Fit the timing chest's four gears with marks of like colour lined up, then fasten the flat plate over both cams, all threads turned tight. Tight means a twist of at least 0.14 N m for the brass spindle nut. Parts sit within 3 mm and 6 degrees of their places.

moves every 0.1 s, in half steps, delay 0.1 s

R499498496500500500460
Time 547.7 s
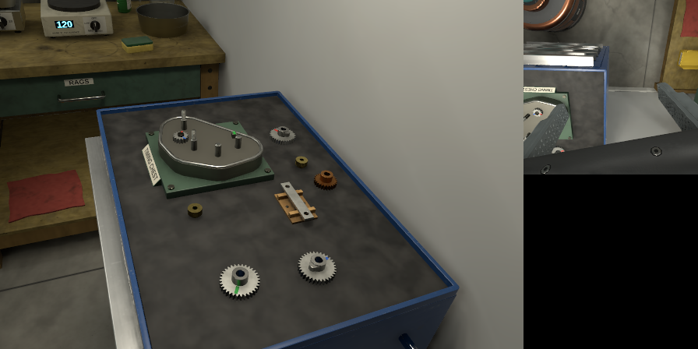C537 R409555467500600500441500581110

R506498491502500499460
R517502480503500497460
R541508459506500493468
R567516436509502488500
R591522415513502482500
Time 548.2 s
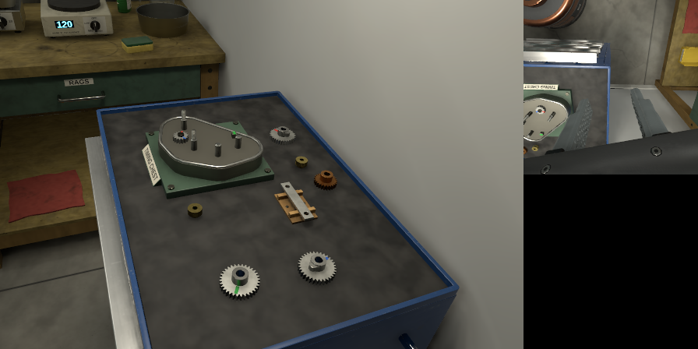C537 R413556464502600502441500581048

R604526402518502478500
R614530396519504474500
R617532393520504470500
R617534393520504470500
R614536394520504468500
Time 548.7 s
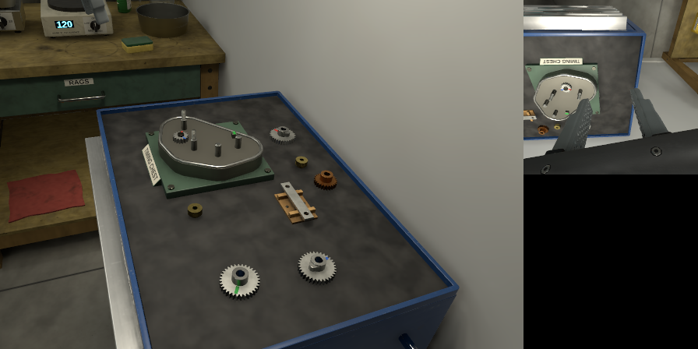C537 R436563443520597514443500582048

R614538394519506472500
R614538394516506475500
R616540395511508480500
R614540394508508485500
R614542394504508491500
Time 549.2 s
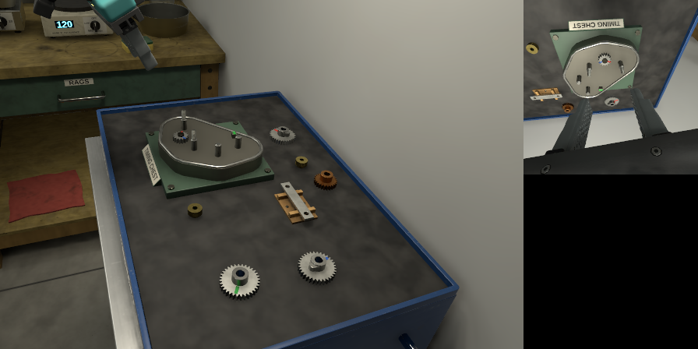C537 R461572420537590524446499584048

R614542394501510494500
R614544396499510498500
R614546396499510498500
R614546396499508498500
R614546396500508498500
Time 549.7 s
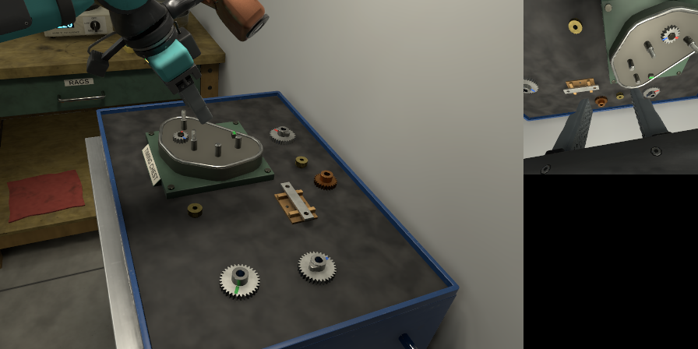C537 R486582397541588523452499588048

R614548398500508500500
R614550398
R612552398499506498500
R609554399499506498500
R601554405
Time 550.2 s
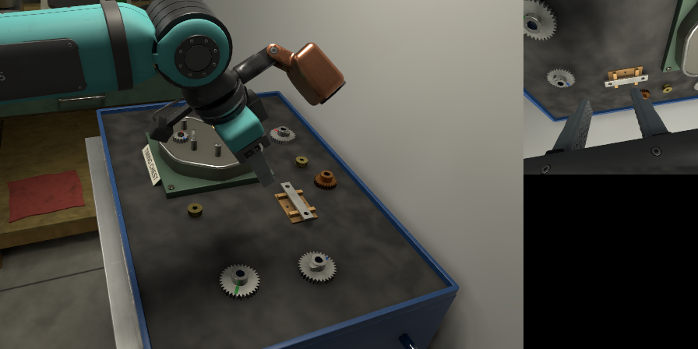C537 R511593375542588521456499590048

R593552416498504500500
R577546430498504500500
R561540445
R540532462
R522526477
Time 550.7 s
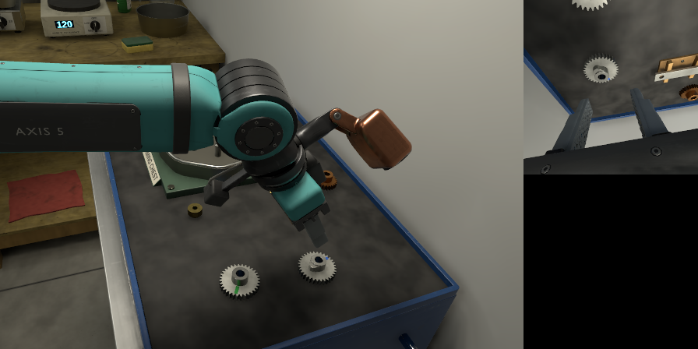C537 R528604359542588520458499591048

R509516488
hold
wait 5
R496496501
hold
hold
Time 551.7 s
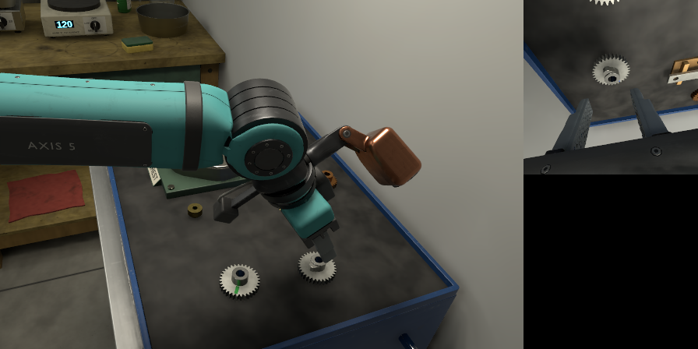C537 R531607357542588520458500591048

hold
R501502502500502500500
R504510507
R510522511
R512532511
R512542509
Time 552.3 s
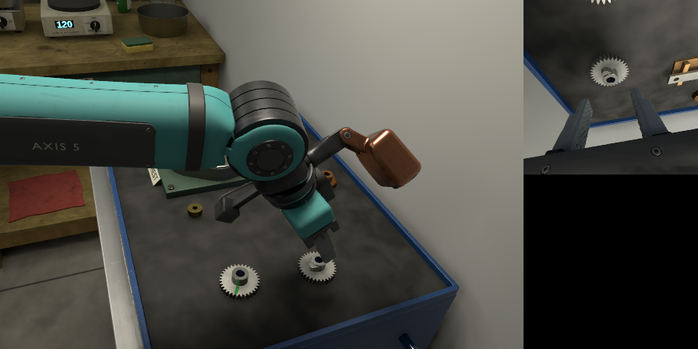C537 R531609358543588519459500591048

R510546509
R509542506
R505534505
R503520503
R500510502
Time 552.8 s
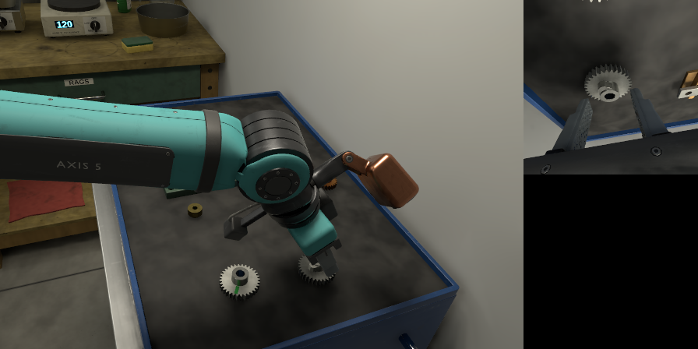C537 R534618360543588519459500591048

R498504500
hold
hold
hold
R498498500500500500460
R498498500500500500460
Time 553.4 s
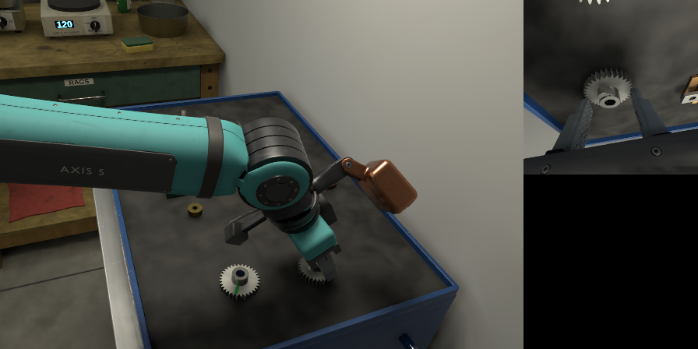C537 R535620360543588519459500591048

R498496500500500500460
R498496500500500498475
R498494500
R498482501500496500500
R493464504500490500500
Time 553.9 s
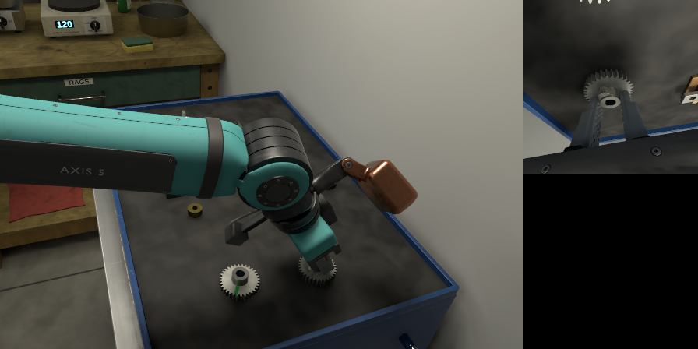C537 R535620360543588519459500591023

R473442526500480500500
R448426551500470500500
R423422580500456498500
R406430596500444500500
R398440607502430500500
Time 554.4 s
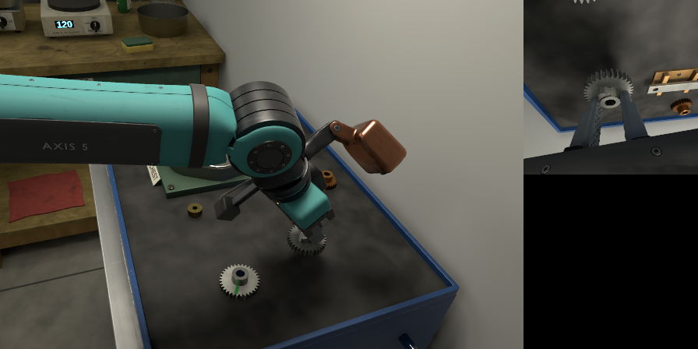C537 R528609368539588526444500583023

R394448612502418500500
R392456614502406500500
R391460615502400500500
R391464615501400502500
R392468614501406502500
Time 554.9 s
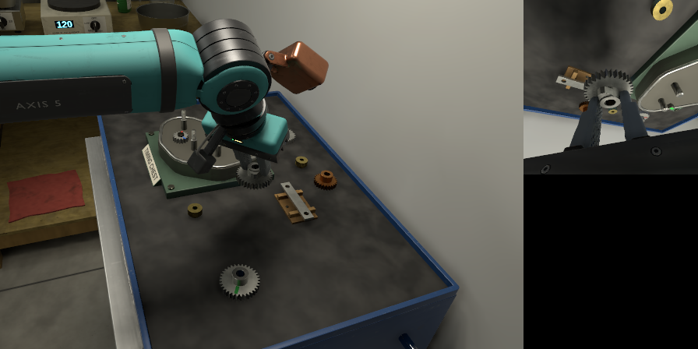C537 R506598392517588543406501535023

R395474608501416502500
R401482599501428502500
R415490584501442502500
R434500568501454502500
R456508547502468500500
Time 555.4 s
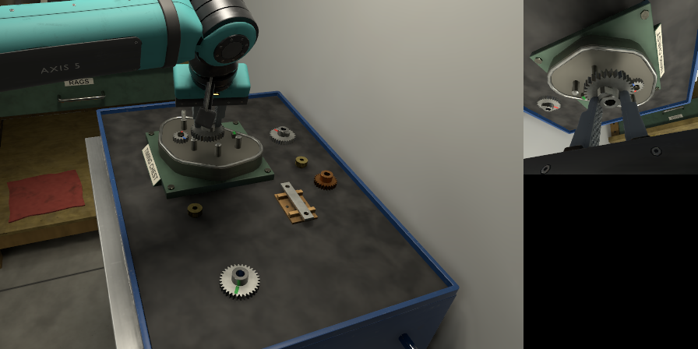C537 R484594415489589545403500475023

R472512528502478500500
hold
hold
R498498500
hold
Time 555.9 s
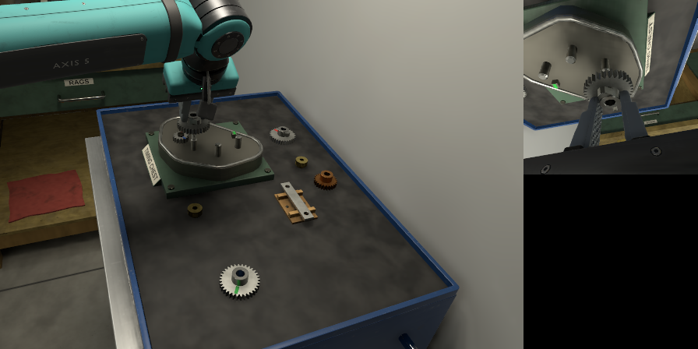C537 R478596421481588543408500460023

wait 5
R499498498500498500500
R498502500
R500506502
R500508502
R498510500
R499510498
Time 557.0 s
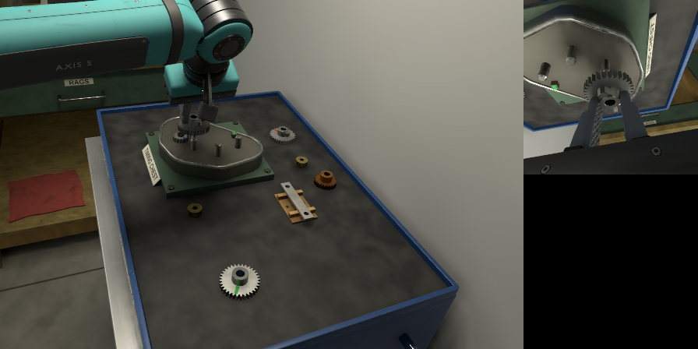C537 R478597422481588543409500459023

R499510498
R499510498
R498510500
R498510500
R498510500
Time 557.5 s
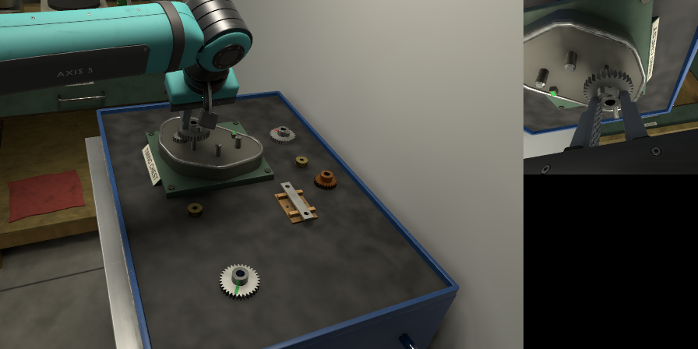C537 R478600422481588543409500459023

R499510498
R499510498
R499512498
R499512498
R499512498
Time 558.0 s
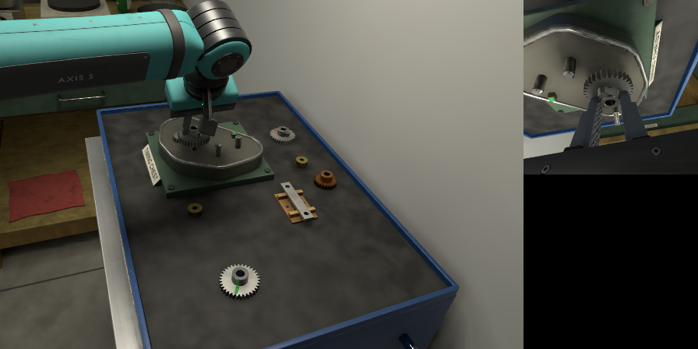C537 R478603422481588543409500459023

R499510498
R498510500
R498510500
R499510498
R499510498
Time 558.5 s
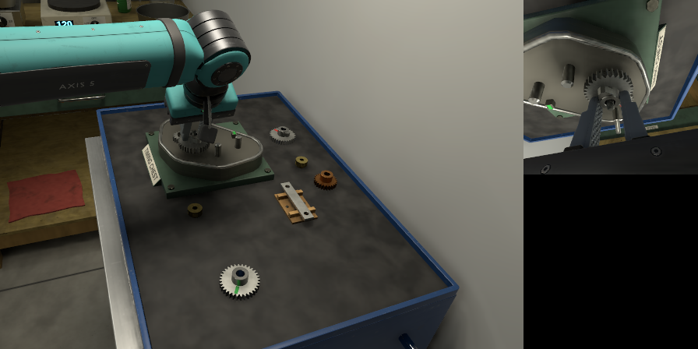C537 R478606422481588543409500459023

R499512498
R499496498
hold
hold
hold
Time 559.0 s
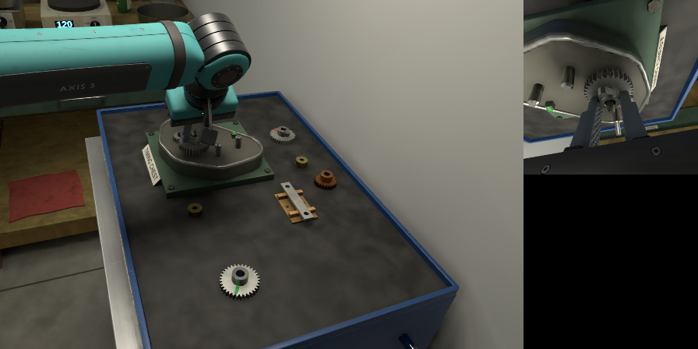C537 R478607422481588543409500459023

hold
hold
R499492498
R499490498
R499490498
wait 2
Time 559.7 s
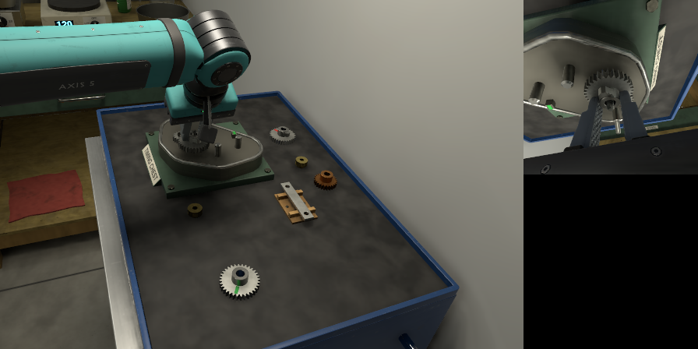C537 R478606422481588543409500459023

hold
R498496500500492500500
R499496498500486500500
hold
hold
R498496500500498500500
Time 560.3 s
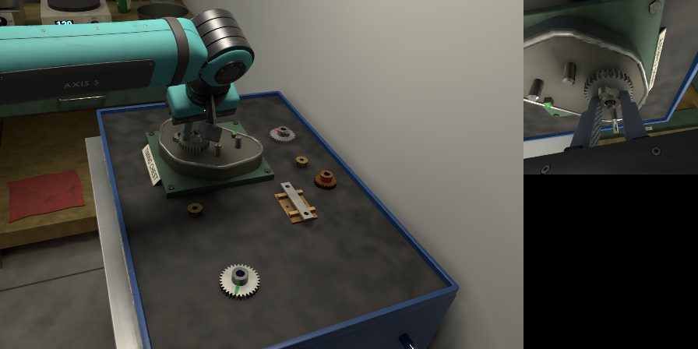C537 R478606422479588542411500454023

hold
hold
R499500498
R499504498
R499508498
R498508500
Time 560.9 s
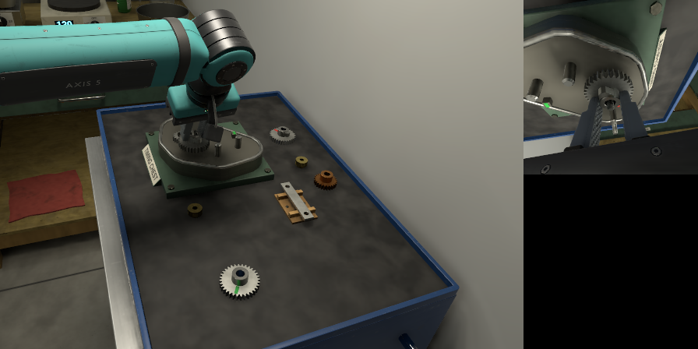C537 R478606422478588542412500453023

R499510498
R499510498
R499508498
hold
hold
